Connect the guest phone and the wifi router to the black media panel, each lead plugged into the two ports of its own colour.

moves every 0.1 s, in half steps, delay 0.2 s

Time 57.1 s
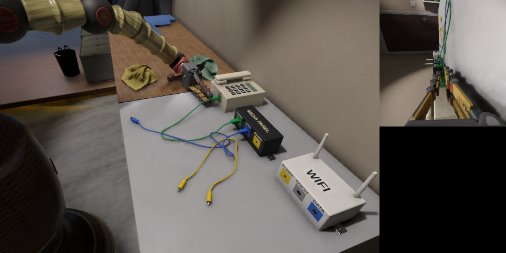C539 R519606426545513412492599511010e430536423

hold
hold
R509498499
R515498500
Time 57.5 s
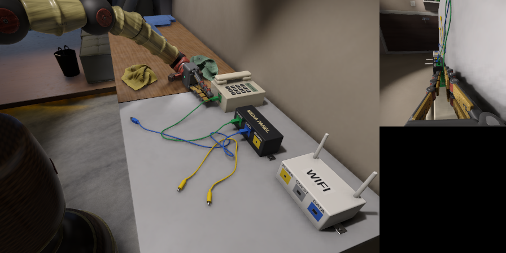C539 R519606426545513412492599511010e430537422

R519498500
R523498501
hold
R519496500
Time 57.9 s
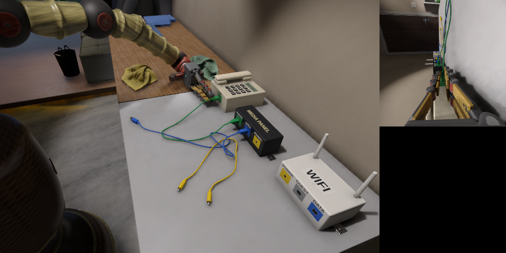C539 R520606427544513411493599511010e431539422

hold
hold
R516496497
R518498495
R517496499
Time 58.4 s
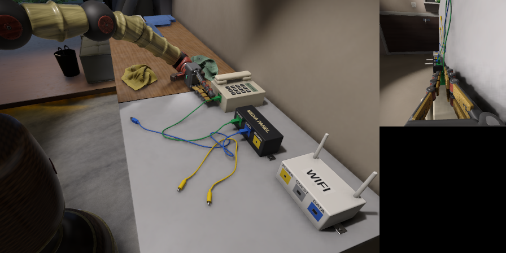C539 R521606427544513411493599511010e431541422

R517496505
R520496504
R521496500
hold
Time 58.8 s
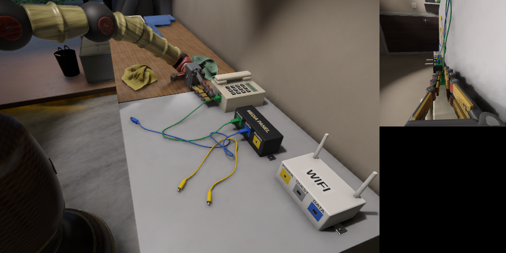C539 R521606427543513411493599511010e432542422

hold
R523496499
hold
R523496501
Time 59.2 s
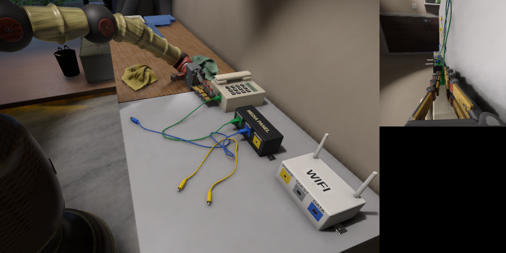C539 R521606427543512411493599510010e432543422

R518496502
R506496500
R495496496
R493496496
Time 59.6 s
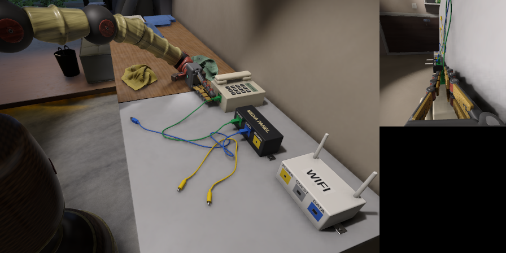C539 R522606427543513411493599510010e432544422

hold
hold
R501496498
R504496499501500503520
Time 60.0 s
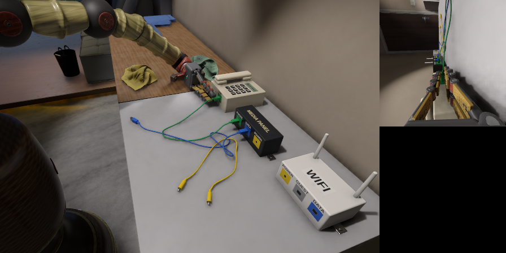C539 R522606427546513412493599511010e431539422

hold
R503496499
hold
R499496497
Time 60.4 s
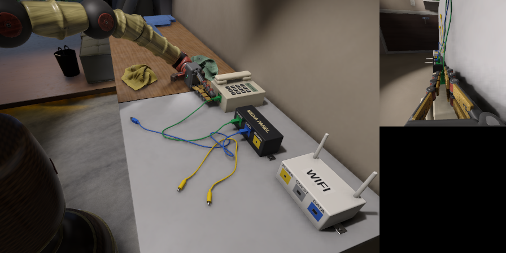C539 R522606427545513412492599511011e431539422

R497496497
hold
hold
hold
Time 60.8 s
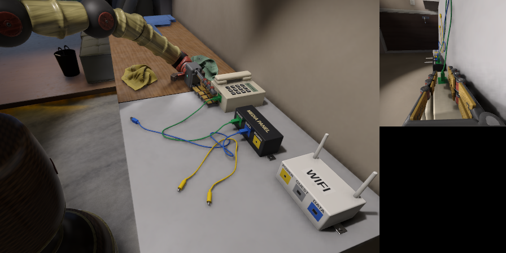C539 R522606427546514412492599511030e431539422

hold
hold
R499496496
R500496494
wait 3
R489490515499500502500
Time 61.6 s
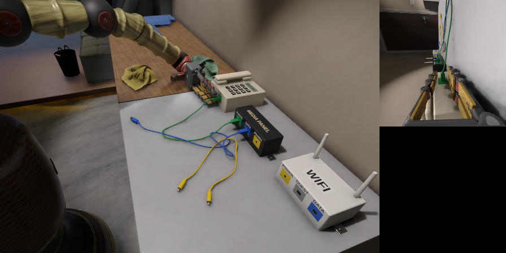C539 R522606427546514412492599511030e431538422

R480484530500500506500
R472478529503500518500
R472478515504502528500
R470476503503502537500
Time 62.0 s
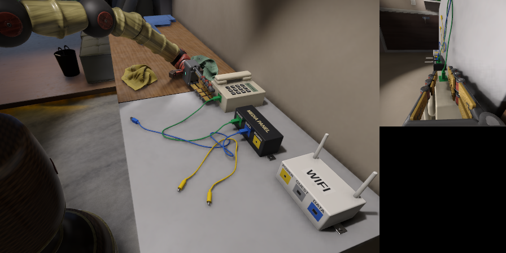C539 R520604431545515412489599511031e430538424

R468480494504500541500
R468478490506498542500
R469480486507498540500
R472480483507498540500
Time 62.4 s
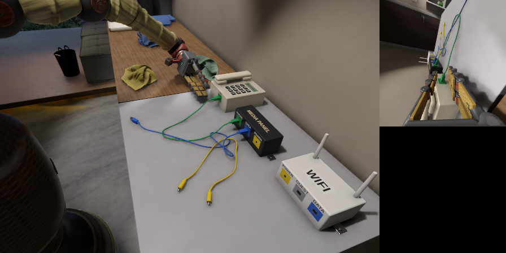C539 R513601432540528413463592513030e428528424

R472482483506498542500
R470482480506496542500
R470484480507496540500
R471482478507494540500
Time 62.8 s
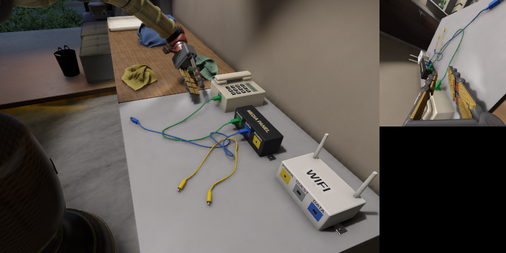C539 R507597429531542415438577516030e427514420

R473482479508494540500
R473484479509494538500
R473486479511494539500
R471488478511492539500
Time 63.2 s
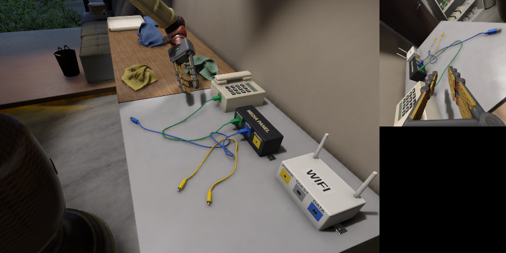C539 R502595425522554419419556515030e426503416

R471488478511490539500
R472490477512490537500
R471492478512490537500
R471492478512490537500
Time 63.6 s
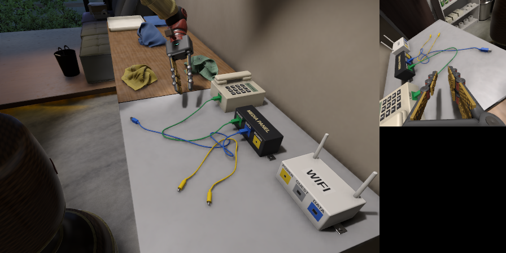C539 R496593421511564424406531512030e426494410

R471496478513488538500
R474496477516488536500
R472498477516488536500
R472498477517488534500
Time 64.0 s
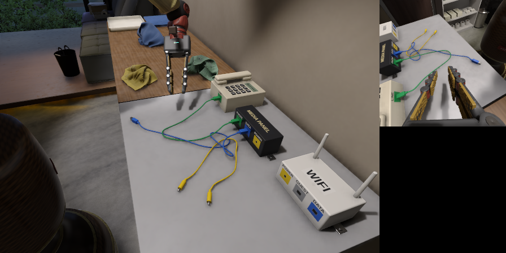C539 R490592417499572431400504506030e426487405

R471502478517486534500
R473502479517486534500
R471504478517486534500
R473504479519486533500
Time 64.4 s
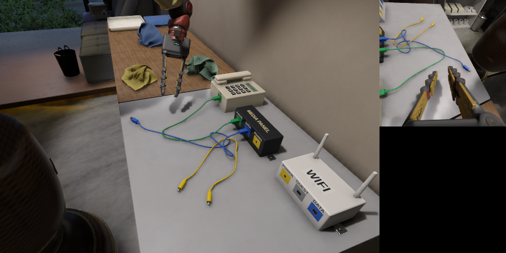C539 R484593413487578439402479495030e426482399

R474506477520486531500
R474508477522486532500
R473506479522486532500
R473508479522486532500
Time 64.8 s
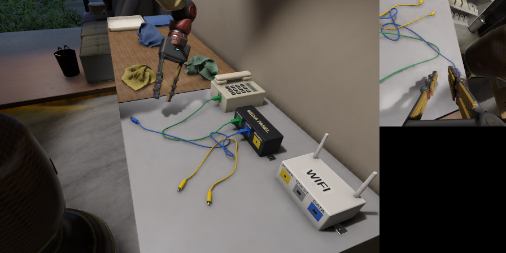C539 R479595409474581447411459481030e427479394

R473508479522486530500
R473510479524486530500
R473508479525484529500
R475510480523486526500
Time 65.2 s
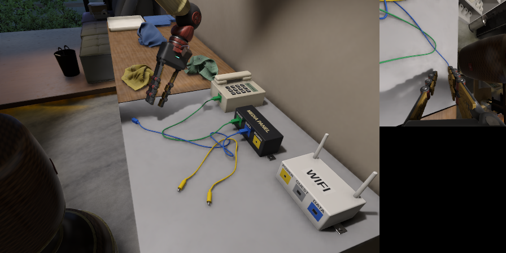C539 R473597405461581456425445464030e430478389

R474510482523486526500
R476510482521490521500
R481510486516492515500
R486508490508496509500
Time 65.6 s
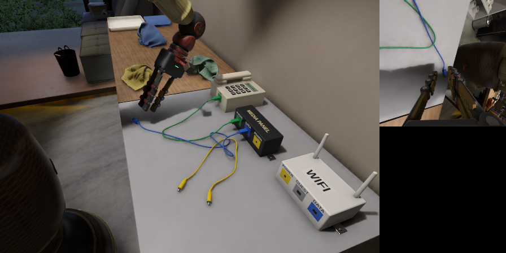C539 R468600401450579465441439447030e433478385

R489508495503498505500
hold
R496500499
hold
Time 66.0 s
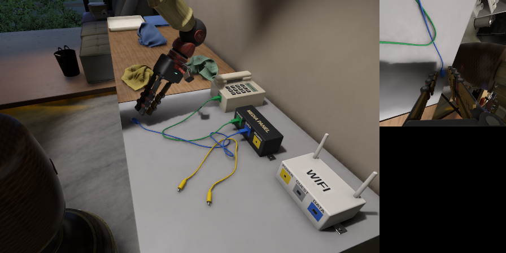C539 R466602399446578468446439442030e434479383

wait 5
R497496501
hold
hold
hold
R494500494509500492500
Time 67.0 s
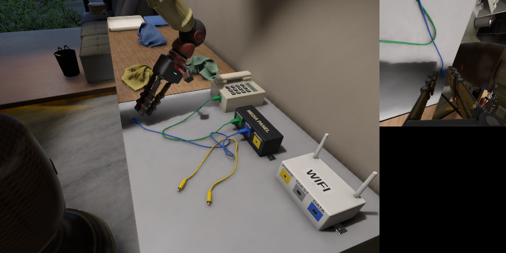C539 R465602399446578468446439442030e434479383

R488502492517500486500
R483500488523500480500
R485502489526500477500
R483504486527498475500
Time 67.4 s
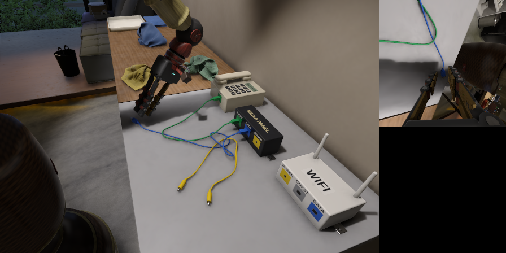C539 R464603399450582473443445439030e431475381

R483506488527498475500
R485506489527500475500
R486508491526500477500
R488512492517500484500
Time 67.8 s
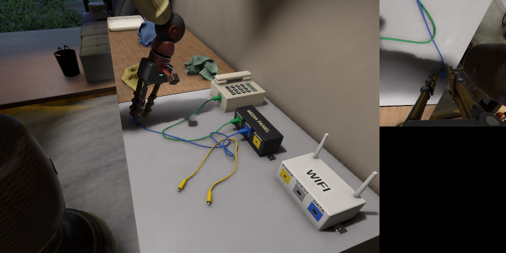C539 R461605396465593488436467430030e422464372

R489516495
R496514499503500499500
R496508501
hold
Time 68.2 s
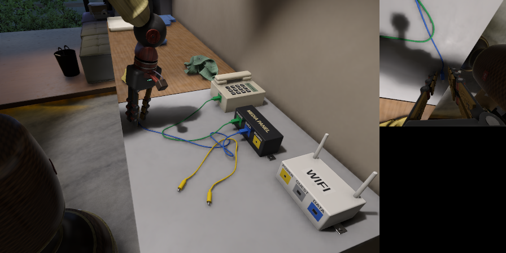C539 R458608395476597500433484427030e416459367

R496498499
hold
hold
hold
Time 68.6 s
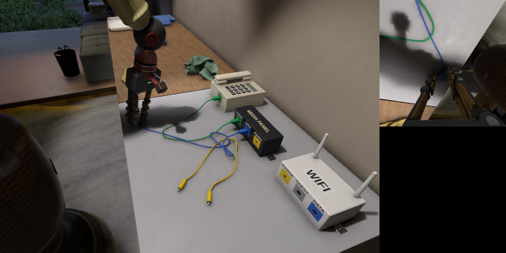C539 R458609395476597501434484427030e416459367

R501498498500498500500
R503500497500496500480
R501500496500496500500
R501498498
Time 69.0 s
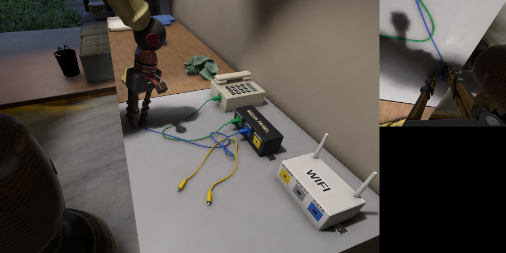C539 R458609395475597501434484426030e417460367

hold
hold
hold
hold
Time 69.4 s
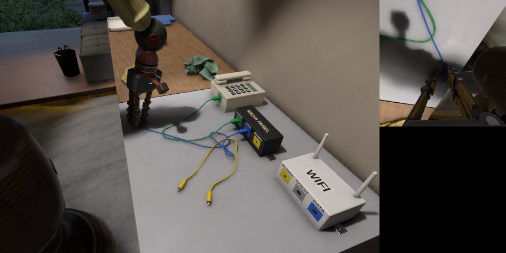C539 R459610395475597500435484426027e417460367

hold
R498496499501500498494
R498496499501500498494
R498496499500500500494
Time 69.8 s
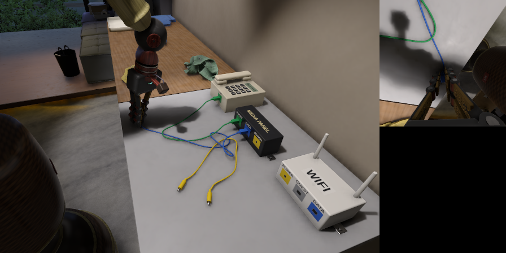C539 R459610395475597500435484426012e417460368

R498498499
hold
hold
hold
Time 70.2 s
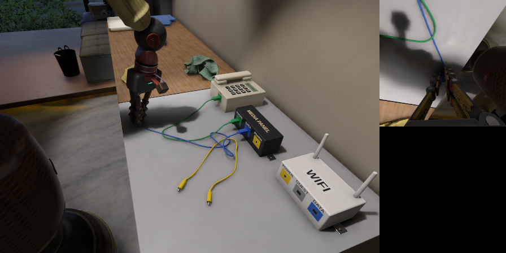C539 R459610395476597500435484426011e417460367

R498476499497502497500
R499456497493508496500
R507440492486516491500
R516442482481522488500
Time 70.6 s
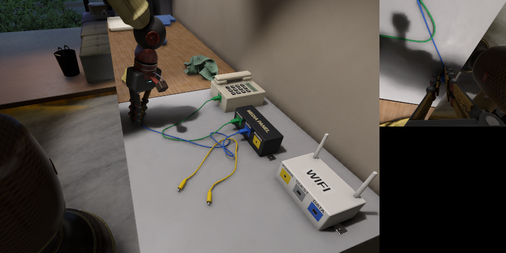C539 R459607395477597499434484427011e416459367

R530450472478524485500
R542460461476526484500
R546472453474528482500
R549478450475528480500
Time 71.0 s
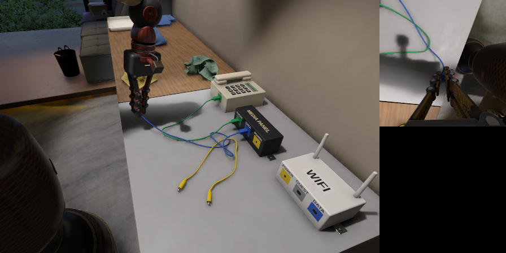C539 R463596391485598490422482440011e409453366

R549482450477526478500
R551484449480526477500
R551486449480526477500
R550490448479526475500
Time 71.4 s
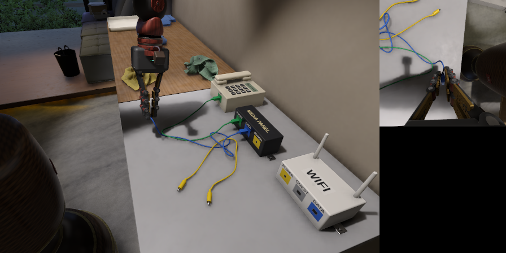C539 R473592381495597476410485460011e409453365

R550492448479526475500
R550494448481526473500
R552494447484526472500e527514506
R552496447484526472500
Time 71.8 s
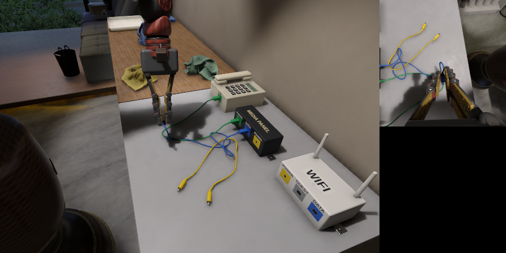C539 R484591370505593463402497479011e411454365

R551496449482524469500
R550502448482524469500
R550502448485522468500
R551502449487522469500
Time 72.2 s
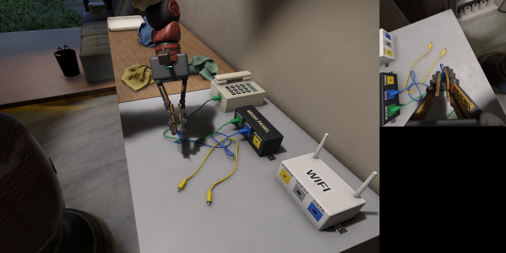C539 R495590360515586450401515496011e415457365

R550504448487522467500
R550508448487520467500
R550508448488520465500
R550510448488520465500
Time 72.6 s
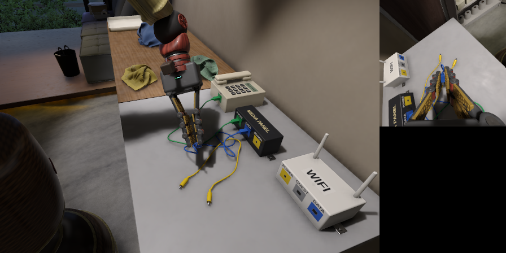C539 R506591349524576440408537510011e421462365

R550512448488518465500
R550514446488516463500
R550516446490516464500
R550516448491514462500
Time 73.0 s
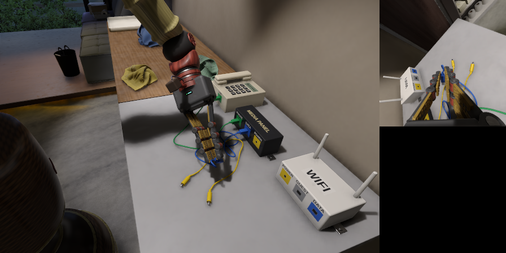C539 R517594339532564430421559518011e428470365

R547518450491514462500
R547518450491512462500
R549518450491512462500
R550520448493510460500
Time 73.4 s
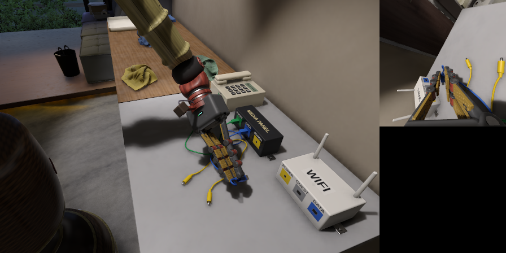C539 R527597328539550423442578522010e435480363

R550520448493508460500
R551518449493508460500
R550520453493506460500
R550518459495506463500
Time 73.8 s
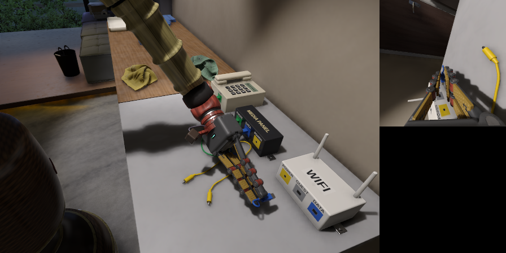C539 R538602318545535418467592521010e443493361

R545516470495504469500
R539512481496502478500
R526510491498500487500
R513504498
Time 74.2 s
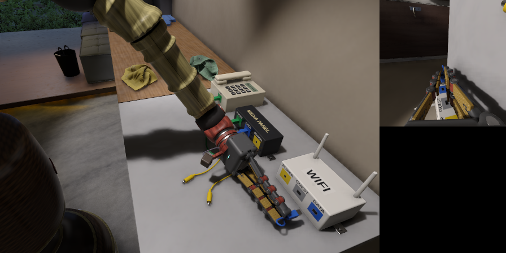C539 R549605311548521415491598519010e450508358

R506498502499498497500
R501496503
hold
hold
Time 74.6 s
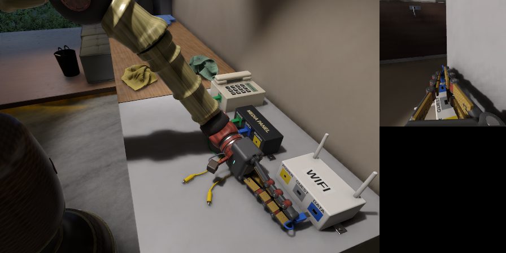C539 R552606310549518415495598518010e453513357

hold
R510492503494502505500
R518490503491504510500
R519492506491502508500
R511496504
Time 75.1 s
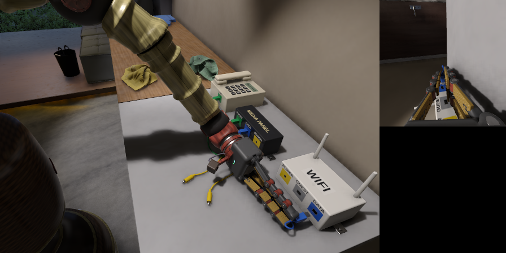C539 R553606310549517414494598517010e453514358

R506496502
R508494502
R510494503
R511494504
